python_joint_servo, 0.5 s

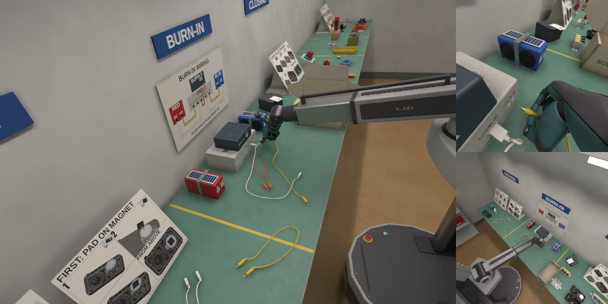R joints 17 76 192 -22 -52 101, 763 -261 34, 45 21 -87, -10 -95 -29, 0, tips 17 37 104, 19 57 104, 7 33 70, -8 29 64, -17 31 56. Torso joints 702. Base. Camera 553 820 785, 29 -76 -58, -96 -25 -15
arm.servo_j([0.303, 1.318, 0.192, -0.382, -0.916, 1.755])
arm.gripper.move(0.000)
arm.move_thumb(0.017, 0.037, 0.104)
arm.move_index(0.019, 0.057, 0.104)
arm.move_middle(0.007, 0.033, 0.070)
arm.move_ring(-0.008, 0.029, 0.064)
arm.move_little(-0.017, 0.031, 0.056)
torso.move(0.702)
base.move(0.000, 0.000, 0.000)

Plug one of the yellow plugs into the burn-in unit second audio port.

arm.servo_j([0.297, 1.334, 0.220, -0.379, -0.997, 1.768])
arm.move_thumb(0.019, 0.044, 0.100)
arm.move_index(0.021, 0.048, 0.099)
arm.move_ring(-0.008, 0.030, 0.063)
arm.move_little(-0.017, 0.031, 0.057)
